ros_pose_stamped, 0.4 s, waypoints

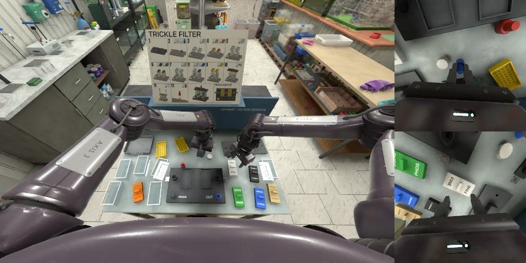R 435 -215 77, 0 0 -100, 87 49 0, 50. L 503 -28 45, 0 0 -100, 28 96 0, 15. Base. Head 0 52. Camera 133 -2 729, 61 0 -79, 0 -100 0
right_pose: {position: {x: 0.4355, y: -0.2154, z: 0.0771}, orientation: {x: 0.505, y: 0.863, z: 0.001, w: 0.002}}
right_gripper: {position: 0.0502}
left_pose: {position: {x: 0.5025, y: -0.0281, z: 0.0455}, orientation: {x: -0.141, y: -0.990, z: -0.002, w: 0.001}}
left_gripper: {position: 0.0146}
base: {forward: 0.0000, left: 0.0000, turn_left: 0.000}
head: {pan: 0.000, tilt: 0.909}

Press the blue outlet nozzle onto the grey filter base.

right_pose: {position: {x: 0.4393, y: -0.2075, z: 0.0774}, orientation: {x: 0.497, y: 0.868, z: 0.001, w: 0.001}}
left_pose: {position: {x: 0.3808, y: -0.0678, z: 0.1236}, orientation: {x: -0.339, y: -0.941, z: -0.003, w: 0.001}}
left_gripper: {position: 0.0003}
base: {forward: 0.0000, left: 0.0001, turn_left: 0.000}
head: {pan: -0.002, tilt: 0.909}
